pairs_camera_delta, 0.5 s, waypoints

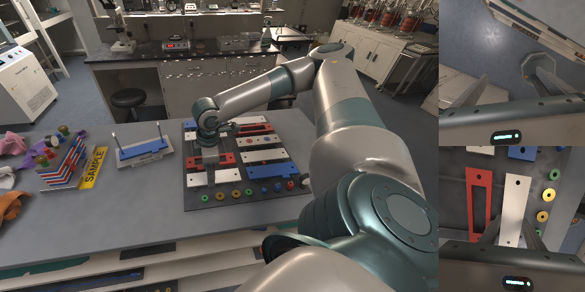R -32 107 681, 0 74 68, 16 67 -73, 55. L -502 210 55, 1 74 67, 73 -47 50, 128. Base. Head -43 42. Camera 574, 0 -74 -68

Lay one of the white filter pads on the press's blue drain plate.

R: position x=-85 y=-93 z=-28 rotation rx=-0.2 ry=-4.4 rz=-4.0 grip=-11 | L: position x=+0 y=+0 z=+0 | base forward=+0 left=+0 turn_left=+0.0 | head pan=+0.1 tilt=+0.0
